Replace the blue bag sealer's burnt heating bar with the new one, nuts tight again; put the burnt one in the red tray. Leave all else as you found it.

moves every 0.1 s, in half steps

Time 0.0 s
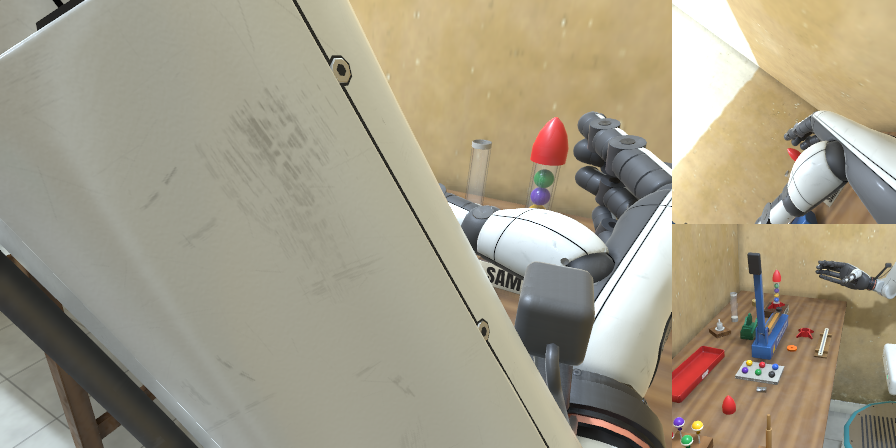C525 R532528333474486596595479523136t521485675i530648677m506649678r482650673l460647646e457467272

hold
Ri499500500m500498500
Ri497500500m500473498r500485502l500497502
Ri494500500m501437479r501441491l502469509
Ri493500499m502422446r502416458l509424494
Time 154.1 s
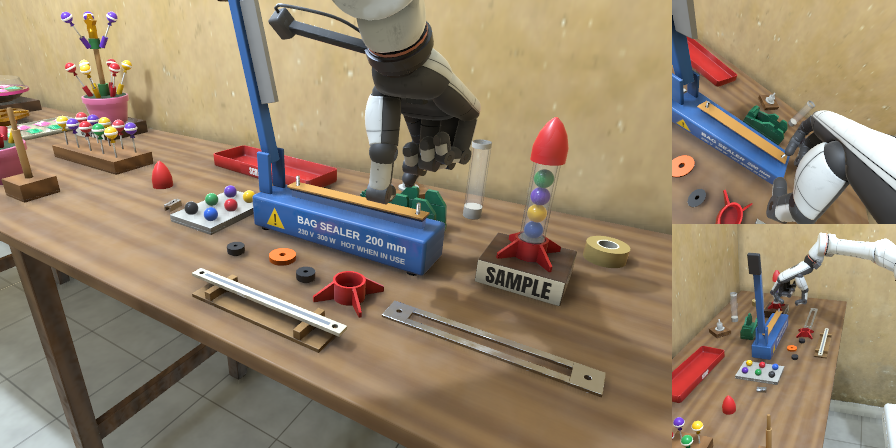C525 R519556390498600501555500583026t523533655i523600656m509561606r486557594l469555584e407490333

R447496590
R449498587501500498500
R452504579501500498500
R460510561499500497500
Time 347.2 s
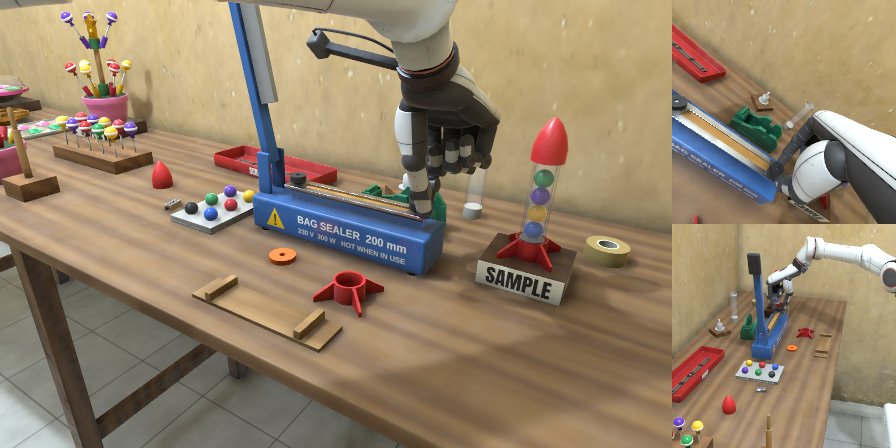C525 R531561396500600500555500584005t513548676i523584678m509563599r486559588l469558579e417496337

Rt507491501i501506500
Rt496497501i507502500
Rt487503500i513497500
Rt483508500i515492500
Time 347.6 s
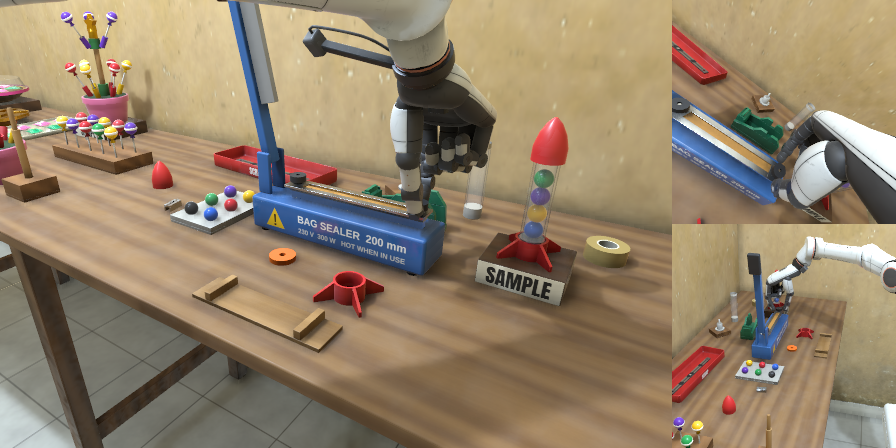C525 R530560397500600500555500583015t514540677i530589678m509563599r486559588l469558579e416496337

Rt488510500i511491500
Rt498511500i503490499
Rt507513499i495487497
Rt512515498i492485495
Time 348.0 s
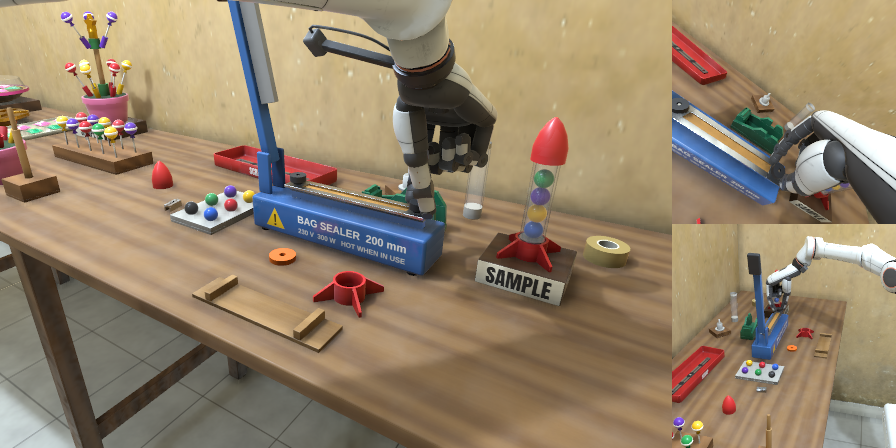C525 R530560397500600500555500583000t504551677i539578678m509563599r486559588l469558579e416496337

Rt513509499i493489496
Rt513508499
Rt514508499i495490496
Ri495490496
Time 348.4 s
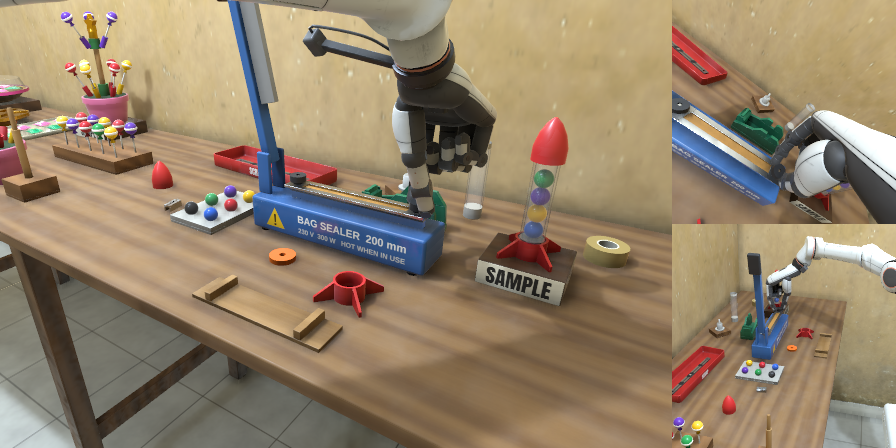C525 R530560397500600500555500583000t505550677i536578678m509563599r486559588l469558579e416496337

Rt514509498i494490495
Rt515510498
Rt516510498i494489495
Ri495489495
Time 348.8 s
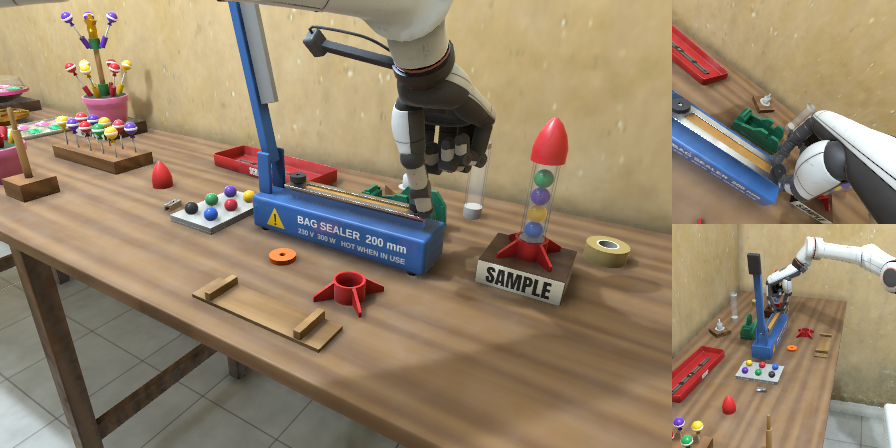C525 R529560397500600500555500584002t506549676i532580678m509563599r486559588l469558579e417496337

Rt517511497
Rt511513497i498488495
Rt508504499i500496498
Rt503495501i501504500
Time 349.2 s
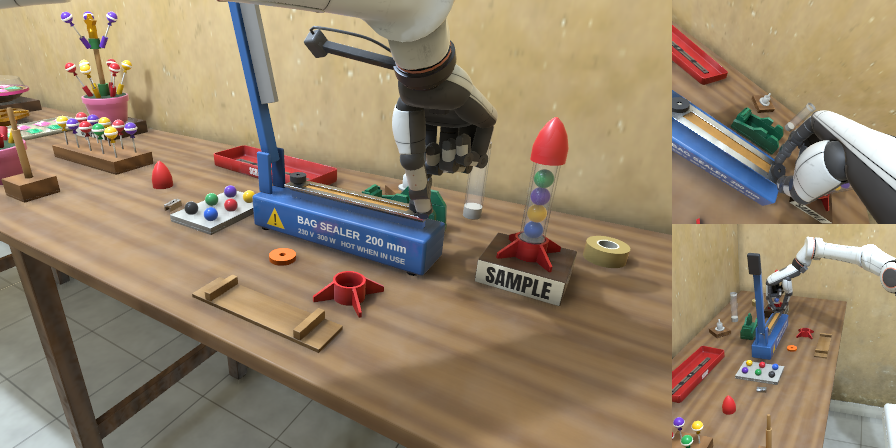C525 R530560397500600500555500584004t509547676i530583678m509563599r486559588l469558579e417496337

Rt503493501i501505500
Rt504493501i499505500
Rt506495500i496503500
Rt508497500i493502500
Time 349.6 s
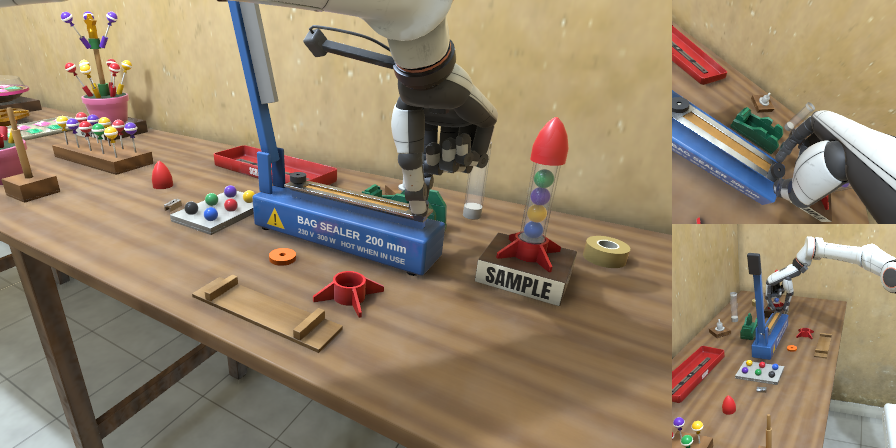C525 R530560397500600500555500583015t514540677i529589678m509563599r486559588l469558579e416496337

Rt507498500i493501500
Rt500501500i500501500m500500501
Rt502502500i498502500m500498506r500500503l500500502
Ri498502500
